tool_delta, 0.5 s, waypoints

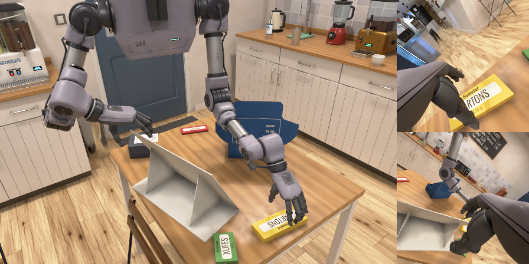R -211 448 740, 24 97 10, 88 -26 39, 70, tips 15 5 124, 24 89 125, 5 89 125, -15 89 122, -37 88 109. L 253 729 695, 0 100 0, -45 0 89, 96, tips 15 9 124, 26 -103 125, 5 -104 125, -16 -103 122, -39 -100 104. Base. Camera 810, -2 51 86, 100 4 0

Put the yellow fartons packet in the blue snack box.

R500500500500500500499t500501500i500500500m500499500r500500500l500500500 L500502562t500500500i500500500m500500500r500500500l500499500 B500500500
